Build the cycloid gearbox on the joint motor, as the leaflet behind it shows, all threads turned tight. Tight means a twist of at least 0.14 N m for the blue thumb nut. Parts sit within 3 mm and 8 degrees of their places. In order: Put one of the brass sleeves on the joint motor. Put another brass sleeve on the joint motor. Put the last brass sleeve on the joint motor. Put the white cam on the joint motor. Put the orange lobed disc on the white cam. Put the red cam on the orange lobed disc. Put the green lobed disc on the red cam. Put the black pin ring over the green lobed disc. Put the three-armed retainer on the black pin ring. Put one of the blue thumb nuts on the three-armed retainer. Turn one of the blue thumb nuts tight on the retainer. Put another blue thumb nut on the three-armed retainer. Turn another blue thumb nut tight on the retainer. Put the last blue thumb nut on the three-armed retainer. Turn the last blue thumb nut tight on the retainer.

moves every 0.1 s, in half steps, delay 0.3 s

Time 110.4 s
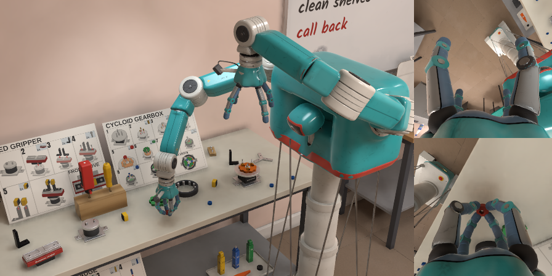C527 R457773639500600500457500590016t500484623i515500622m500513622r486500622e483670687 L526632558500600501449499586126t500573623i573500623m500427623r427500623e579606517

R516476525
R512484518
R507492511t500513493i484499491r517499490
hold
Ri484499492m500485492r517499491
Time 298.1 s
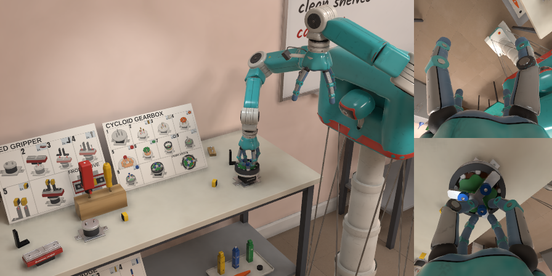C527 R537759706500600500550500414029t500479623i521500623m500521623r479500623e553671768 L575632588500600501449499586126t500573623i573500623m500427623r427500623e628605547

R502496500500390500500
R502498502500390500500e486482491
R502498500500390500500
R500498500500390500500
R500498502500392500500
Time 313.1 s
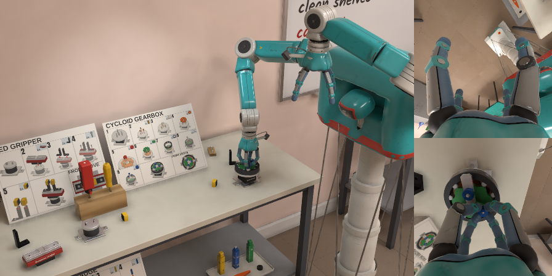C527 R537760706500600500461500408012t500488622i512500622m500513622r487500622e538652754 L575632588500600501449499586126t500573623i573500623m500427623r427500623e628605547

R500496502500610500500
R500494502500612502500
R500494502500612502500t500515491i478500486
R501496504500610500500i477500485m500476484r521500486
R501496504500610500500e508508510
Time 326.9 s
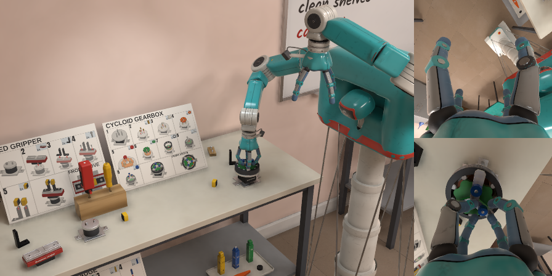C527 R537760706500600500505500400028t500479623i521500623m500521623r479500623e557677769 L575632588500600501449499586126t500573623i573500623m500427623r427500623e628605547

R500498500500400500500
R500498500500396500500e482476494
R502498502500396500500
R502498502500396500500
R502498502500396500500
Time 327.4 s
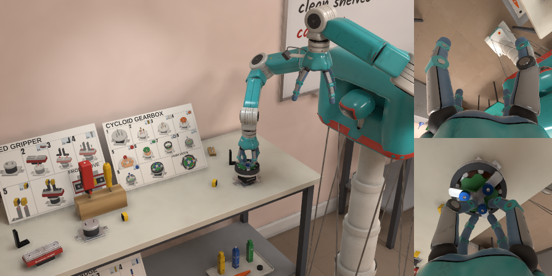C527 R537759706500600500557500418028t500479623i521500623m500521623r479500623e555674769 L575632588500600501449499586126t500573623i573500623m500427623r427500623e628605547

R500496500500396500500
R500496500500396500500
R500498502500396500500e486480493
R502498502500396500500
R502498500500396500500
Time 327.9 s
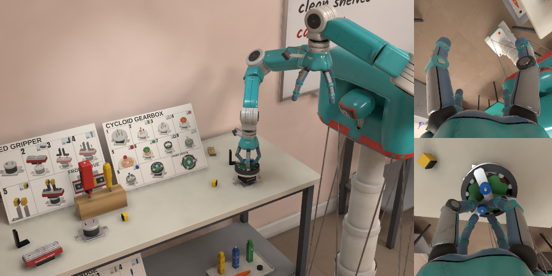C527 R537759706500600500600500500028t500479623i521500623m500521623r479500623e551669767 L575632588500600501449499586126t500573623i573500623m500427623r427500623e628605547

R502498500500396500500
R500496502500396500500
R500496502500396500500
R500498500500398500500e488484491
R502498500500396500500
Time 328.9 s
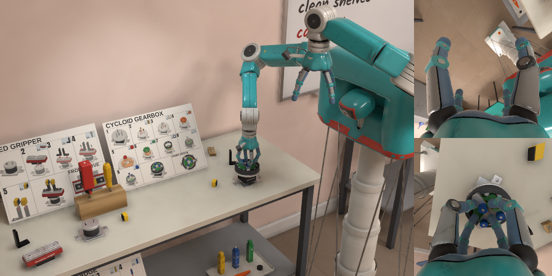C527 R537759706500600500466500594028t500479623i521500623m500521623r479500623e545661763 L575632588500600501449499586126t500573623i573500623m500427623r427500623e628605547

R500504500500476500500
hold
hold
Rt500503501i497500501m500497501r502500501
Rt500504501i496500501m500496501r503500501
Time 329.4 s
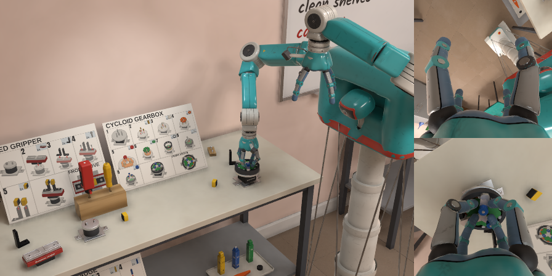C527 R537760706499600500418500558028t500479623i521500623m500521623r480500622e544660761 L575632588500600501449499586126t500573623i573500623m500427623r427500623e628605547

Rt500505500i495500500m500496500r504500501
R502500502t500506500i494500500m500494500r505500500
Rt500506500i494500500m500494500r506500500
Rt500506500i494500500m500494500r506500500
Rt500500499i500500499r504500499
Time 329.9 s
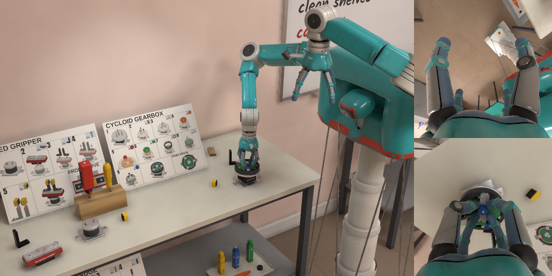C527 R537760706499600500418500558021t500483624i518500624m500518624r483500623e544660761 L575632588500600501449499586126t500573623i573500623m500427623r427500623e628605547

Rt500513492i482500489m500482489r517500489
Rt500524483i468500476m500468475r531500476
Rt500532476i460500464m500460462r538500464
R504498499500508498500t500531475i462500465m500461463
R504498499500542498500t500531476i461500465m500465468r535500468e500504498
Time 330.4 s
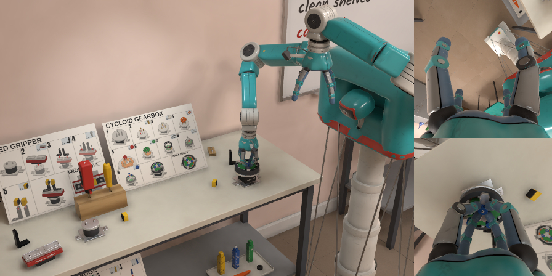C527 R537760706499600500418499558014t500486624i514500623m500514624r487500623e544660762 L575632588500600501449499586126t500573623i573500623m500427623r427500623e628605547

R503498497500578500500
R502496498500596500500
R499498496498602500500r533500470
R495498495498604502500m501467469r529499473
R490498494500602502500t500529477i456500462m500467468r529500471
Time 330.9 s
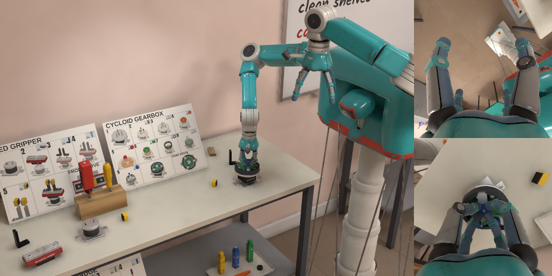C527 R538760706500600500445500584010t500487623i516500623m500510622r492500621e544661762 L575632588500600501449499586126t500573623i573500623m500427623r427500623e628605547

R489498496500604502500i455500461r528500473e505510503
R487498499500604502500
R488498503500602502500
R489500507500602500500t500527479i454500459m500465466r528500474
R491502514502604500500t500522482m500464465r527500473
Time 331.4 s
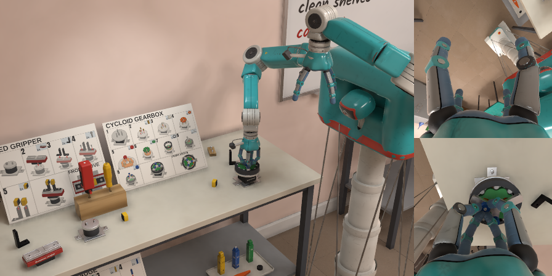C527 R539760705500600500535500594006t500489622i519500625m500508621r496500618e547664764 L575632588500600501449499586126t500573623i573500623m500427623r427500623e628605547

R496502517503606497500
R504502520503608497500t500519484m500459463r528500473
R512502518503608495500i456500460m500456462
R519500512503606493500m500453460e512514508
R524500507501602496500t500520483i467500466r529500472e511516504
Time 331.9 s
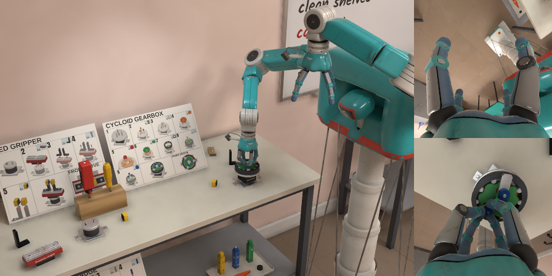C527 R535760704498600498595502530010t500496619i517500625m500519624r495500618e550668766 L574633588500600501449499586126t500573623i573500623m500427623r427500623e628605547

R525500503501590496500i468500467e512516506
R524500499499578496500
R523500493499572496500i469500468
R520500489497570497500t500519484m500450457
R515500484496570499500i470500469r534500469
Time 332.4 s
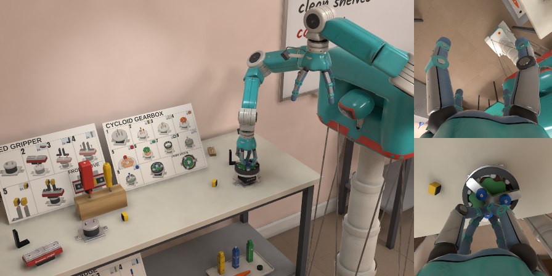C527 R534760707498600501584502446014t500496618i506500621m500524626r493500619e553671768 L574632589500600501449499586126t500573623i573500623m500427623r427500623e628605547

R510500481496570499500i471500471m500450457
R506502480496572501500r537500467
R499502480496568501500i472500471
R492502483497544503500r542500464
R487500489497518503500i471500471m500456459r545500462
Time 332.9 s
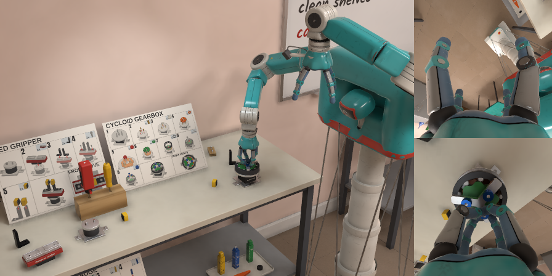C527 R538759708500600502537502407010t500498618i504500619m500521626r485500622e556675770 L575632589500600501449499586126t500573623i573500623m500427623r427500623e628605547

hold
R484500491497504505500m500458460
hold
Rt500514489i476500479m500465472r539500474
Rt500505497i490500494m500486493r515500494
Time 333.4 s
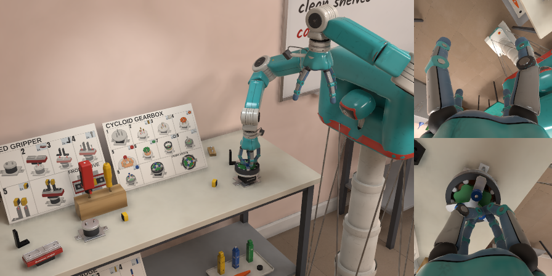C527 R539760707502600501514501401004t500498618i506500619m500515625r480500624e558678770 L575632589500600501449499586126t500573623i573500623m500427623r427500623e628605547

Rt500499500i501500500m500501500r500500501
Rt500498500i501500500m500503500r499500500
Rt500496500i501500499m500505500r498500499
R484498493t500496501i502500499m500507501r498500499
Rt500485504i510500501m500513500r494500499
Rt500480505i512500502m500514500r495500498
Rt500483504m500514500r498500499
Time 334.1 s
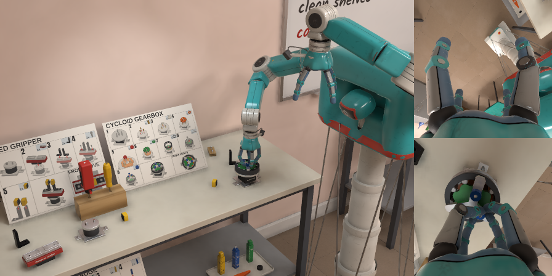C527 R539760707502600501513500401006t500496618i509500621m500515624r476500625e558678770 L575632589500600501449499586126t500573623i573500623m500427623r427500623e628605547

Rt500493502i507500502m500513501r503500500
Rt500497502i504500501r504500500
Rt500502499i497500499m500496499r504500498
R502494500t500508497i489500495m500484496r510500495
R502482502t500513495i482500492m500477492r516500493e494486501
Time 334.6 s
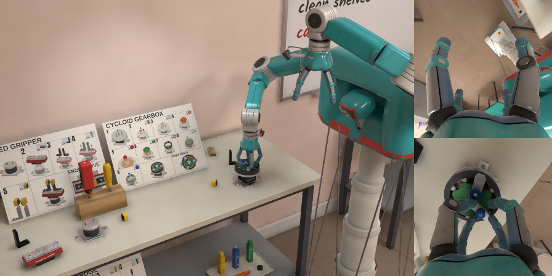C527 R539760706501600500513500401033t500477622i521500622m500523622r472500623e558678769 L575632588500600501449499586126t500573623i573500623m500427623r427500623e628605547

R500468502500498500500t500510496i486500493
R495452497500490500500t500493503i511500504m500508504r494500504
R488438492500482500500
R478436486500474500500r489500505
R469442482500468500500t500497501
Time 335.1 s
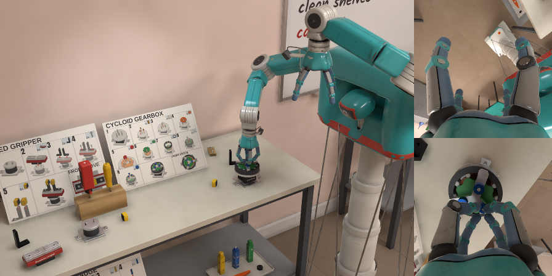C527 R537757706500600500513500401010t500487619i508500617m500510617r487500617e557676770 L575632588500600501449499586126t500573623i573500623m500427623r427500623e628605547

R467448481500466500500
R467448481500468500500
R471454482500474500500
R476460485500478500500
R483470489500484500500
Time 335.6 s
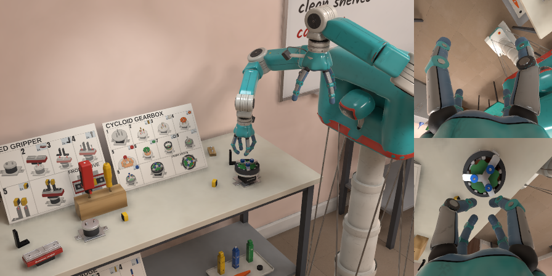C527 R531742702500600500536500407034t500476623i524500623m500523623r477500623e552668768 L575632588500600501449499586126t500573623i573500623m500427623r427500623e628605547

R490480494500490500500
R495488497
hold
hold
hold
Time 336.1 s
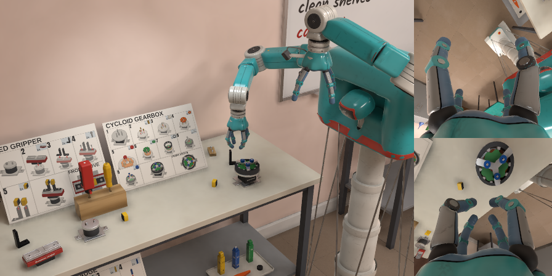C527 R525733698500600500553500415034t500476623i524500623m500524623r476500623e548665765 L575632588500600501449499586126t500573623i573500623m500427623r427500623e628605547

hold
hold
hold
hold
hold
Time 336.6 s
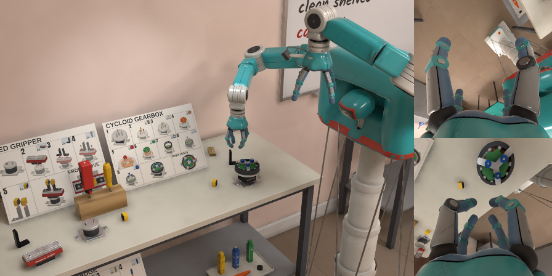C527 R524732698500600500553500415034t500476623i524500623m500524623r476500623e548664765 L575632588500600501449499586126t500573623i573500623m500427623r427500623e628605547

hold
hold
hold
hold
hold
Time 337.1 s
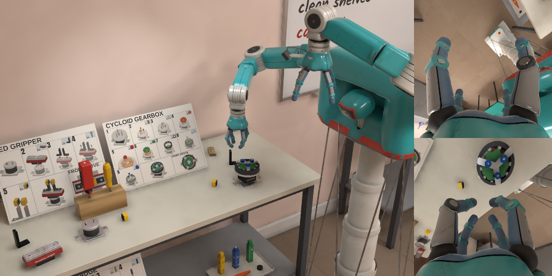C527 R524732698500600500553500415034t500476623i524500623m500524623r476500623e548664765 L575632588500600501449499586126t500573623i573500623m500427623r427500623e628605547

done
